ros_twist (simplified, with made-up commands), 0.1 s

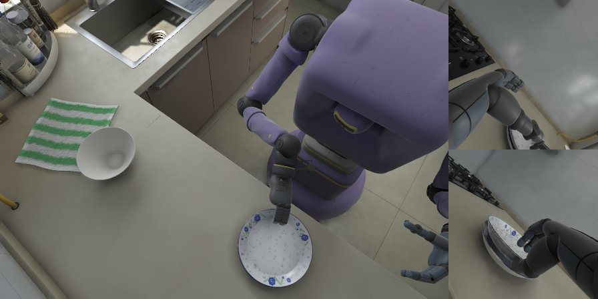R 574 -24 62, 47 21 -86, 78 36 52, 26, tips 17 18 106, 26 60 106, 7 60 106. L 504 240 217, 43 -90 6, -90 -42 9, 83, tips 17 11 104, 26 -92 107, 7 -92 107. Camera 791 -25 846, -33 -29 -90, -62 79 -3

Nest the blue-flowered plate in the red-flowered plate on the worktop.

right_twist: {linear: {x: -0.041, y: -0.015, z: 0.000}, angular: {x: 0.00, y: 0.00, z: 0.00}}
right_gripper: {position: 0.024}
right_thumb: {thumb_x: 0.000, thumb_y: 0.000, thumb_z: 0.000}
right_index: {index_x: 0.000, index_y: 0.000, index_z: 0.000}
right_middle: {middle_x: 0.000, middle_y: 0.000, middle_z: 0.000}
left_twist: {linear: {x: 0.000, y: 0.000, z: 0.000}, angular: {x: 0.00, y: 0.00, z: 0.00}}
left_gripper: {position: 0.083}
left_thumb: {thumb_x: 0.000, thumb_y: 0.000, thumb_z: 0.000}
left_index: {index_x: 0.000, index_y: 0.000, index_z: 0.000}
left_middle: {middle_x: 0.000, middle_y: 0.000, middle_z: 0.000}
